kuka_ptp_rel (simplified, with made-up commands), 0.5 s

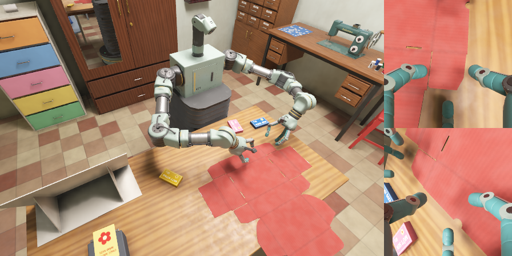R joints 81 36 -81 94 -96 69 -51, 543 -37 57, 6 64 -77, -8 -76 -64, 66, tips 0 -42 147, 35 21 147, -35 21 147. L joints 74 41 -66 84 -104 95 -140, 561 151 57, -1 -59 -81, -87 -40 30, 66, tips 0 41 146, 36 -21 146, -36 -21 146. Torso joints 224. Base. Camera 942 -610 876, -59 37 -71, 53 85 1

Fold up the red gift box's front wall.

R: PTP_REL {A1 -0.40, A2 -0.09, A3 -0.08, A4 -0.36, A5 -0.02, A6 -0.28, A7 -0.35}
R: GRIP(66.6)
L: PTP_REL {A1 -0.12, A2 -0.13, A3 -0.03, A4 0.05, A5 -0.07, A6 -0.19, A7 0.18}
L: GRIP(66.6)
